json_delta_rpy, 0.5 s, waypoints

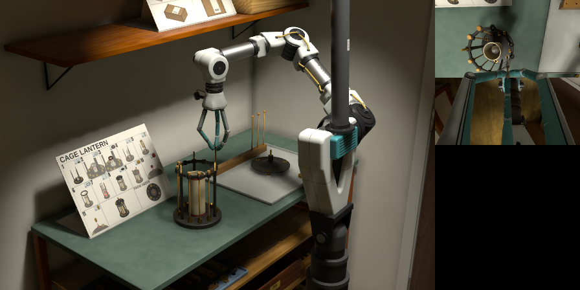R 449 34 274, -1 0 -100, -54 -84 1, 7, tips 0 -8 198, 8 5 199, -10 6 199. Base. Camera -777 1592 1108, 57 -73 -38, -79 -61 0

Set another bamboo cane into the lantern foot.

{"arm": {"position": {"x": -0.3, "y": -0.2, "z": -55.1}, "rotation": {"roll": 0.2, "pitch": -0.1, "yaw": 0.0}, "grip": 0.00, "thumb": {"thumb_x": 0.0, "thumb_y": 10.1, "thumb_z": -3.8}, "index": {"index_x": -16.9, "index_y": -9.0, "index_z": -7.0}, "middle": {"middle_x": 17.0, "middle_y": -9.0, "middle_z": -7.0}}, "base": {"forward": 0.0, "left": -0.2, "turn_left": 0.0}}
